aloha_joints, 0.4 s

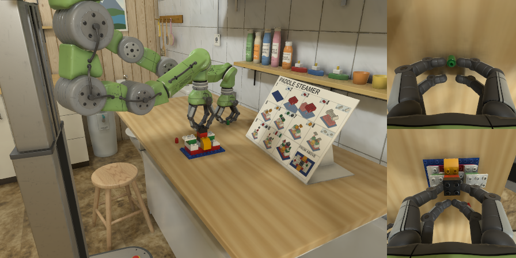R joints -30 -12 75 48 122 145 -35, 454 17 963, -1 0 -100, -99 -12 1, 29, tips 18 -21 145, 18 24 146, -18 6 147, -18 -8 147. L joints 6 55 -8 41 145 108 147, 669 258 867, 0 0 -100, -99 -13 0, 16, tips 18 15 131, 18 -17 130, -18 -16 130, -18 16 131. Torso joints 762. Base. Camera 132 -988 1360, 26 89 -36, 96 -29 -2
[0.100, 0.958, -0.134, 0.722, 2.538, 1.878, 2.574, 0.13, 0.018, 0.015, 0.131, 0.018, -0.017, 0.130, -0.018, -0.016, 0.130, -0.018, 0.016, 0.131, -0.522, -0.210, 1.312, 0.834, 2.138, 2.526, -0.608, 0.23, 0.018, -0.021, 0.145, 0.018, 0.024, 0.146, -0.018, 0.006, 0.147, -0.018, -0.008, 0.147, 0.762, 0.000, 0.000, 0.000]

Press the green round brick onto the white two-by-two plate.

[0.100, 0.961, -0.138, 0.715, 2.545, 1.863, 2.581, 0.11, 0.018, 0.016, 0.131, 0.018, -0.016, 0.130, -0.018, -0.008, 0.130, -0.018, 0.008, 0.131, -0.492, -0.259, 1.429, 0.803, 2.073, 2.608, -0.669, 0.40, 0.018, -0.034, 0.146, 0.018, 0.032, 0.146, -0.018, 0.027, 0.146, -0.018, -0.027, 0.146, 0.763, 0.000, 0.000, 0.000]
